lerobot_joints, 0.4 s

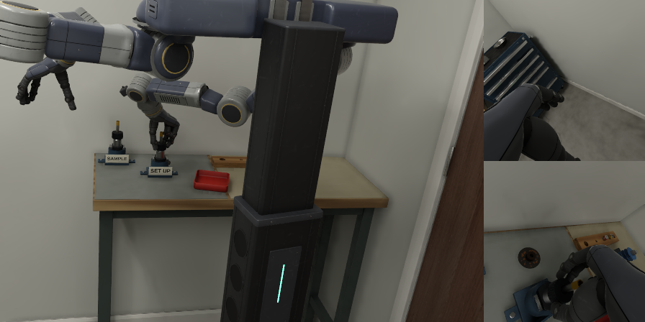R joints -34 56 -20 31 -19 -97 108, 559 37 104, 1 0 -100, 43 -90 0, 32, tips 13 22 124, 25 69 125, 7 69 125, -10 43 56, -22 42 51. L joints 103 99 -89 130 61 -72 87, 361 400 314, 11 -9 -99, -65 -76 0, 96, tips 15 12 123, 21 -106 124, 4 -106 125, -13 -107 122, -28 -104 102. Torso joints 699. Base. Camera -956 567 704, 81 -45 -37, -44 -89 11
{"right_j1.pos": -34.0, "right_j2.pos": 56.0, "right_j3.pos": -19.5, "right_j4.pos": 31.1, "right_j5.pos": -19.1, "right_j6.pos": -97.2, "right_j7.pos": 108.0, "right_grip.pos": 34, "right_thumb_x.pos": 13.0, "right_thumb_y.pos": 21.7, "right_thumb_z.pos": 124.3, "right_index_x.pos": 24.9, "right_index_y.pos": 68.8, "right_index_z.pos": 124.9, "right_middle_x.pos": 6.7, "right_middle_y.pos": 68.9, "right_middle_z.pos": 125.2, "right_ring_x.pos": -10.0, "right_ring_y.pos": 43.3, "right_ring_z.pos": 55.6, "right_little_x.pos": -21.9, "right_little_y.pos": 41.8, "right_little_z.pos": 50.5, "left_j1.pos": 103.0, "left_j2.pos": 98.8, "left_j3.pos": -88.6, "left_j4.pos": 130.5, "left_j5.pos": 61.4, "left_j6.pos": -71.6, "left_j7.pos": 86.8, "left_grip.pos": 100, "left_thumb_x.pos": 15.0, "left_thumb_y.pos": 12.0, "left_thumb_z.pos": 123.1, "left_index_x.pos": 21.1, "left_index_y.pos": -105.7, "left_index_z.pos": 124.2, "left_middle_x.pos": 4.0, "left_middle_y.pos": -106.2, "left_middle_z.pos": 125.3, "left_ring_x.pos": -12.5, "left_ring_y.pos": -106.9, "left_ring_z.pos": 121.6, "left_little_x.pos": -28.2, "left_little_y.pos": -104.4, "left_little_z.pos": 102.2, "t1.pos": 698.7, "forward.pos": 0.0, "left.pos": 0.0, "turn_left.pos": 0.0}

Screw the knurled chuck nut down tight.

{"right_j1.pos": -31.6, "right_j2.pos": 51.2, "right_j3.pos": -22.0, "right_j4.pos": 40.2, "right_j5.pos": -19.6, "right_j6.pos": -95.5, "right_j7.pos": 98.6, "right_grip.pos": 45, "right_thumb_x.pos": 14.5, "right_thumb_y.pos": 15.9, "right_thumb_z.pos": 124.3, "right_index_x.pos": 24.2, "right_index_y.pos": 74.5, "right_index_z.pos": 125.0, "right_middle_x.pos": 6.8, "right_middle_y.pos": 75.5, "right_middle_z.pos": 125.1, "right_ring_x.pos": -10.0, "right_ring_y.pos": 41.3, "right_ring_z.pos": 59.6, "right_little_x.pos": -21.9, "right_little_y.pos": 40.8, "right_little_z.pos": 53.5, "left_j1.pos": 103.2, "left_j2.pos": 98.8, "left_j3.pos": -88.5, "left_j4.pos": 130.6, "left_j5.pos": 61.4, "left_j6.pos": -71.6, "left_j7.pos": 86.8, "left_grip.pos": 100, "left_thumb_x.pos": 15.0, "left_thumb_y.pos": 12.0, "left_thumb_z.pos": 123.1, "left_index_x.pos": 21.1, "left_index_y.pos": -105.7, "left_index_z.pos": 124.2, "left_middle_x.pos": 4.0, "left_middle_y.pos": -106.2, "left_middle_z.pos": 125.3, "left_ring_x.pos": -12.6, "left_ring_y.pos": -106.9, "left_ring_z.pos": 121.6, "left_little_x.pos": -28.2, "left_little_y.pos": -104.4, "left_little_z.pos": 102.2, "t1.pos": 698.7, "forward.pos": 0.2, "left.pos": 0.0, "turn_left.pos": 0.0}
